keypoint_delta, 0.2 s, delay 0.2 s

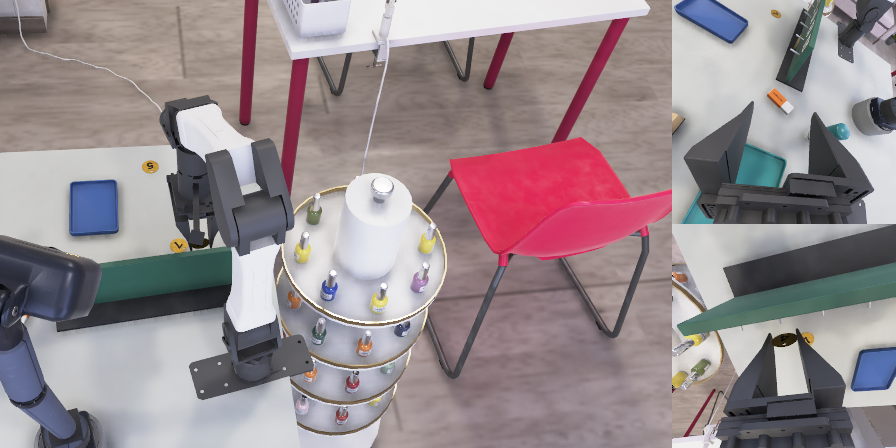R -83 1174 816, 2 99 -10, -97 -1 -25, 31. L -431 1145 688, 79 56 24, 40 -18 -90, 75. Camera 2046, 10 80 60, 99 -13 0

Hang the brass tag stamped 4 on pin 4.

R544503500495500499504500501 L500500500
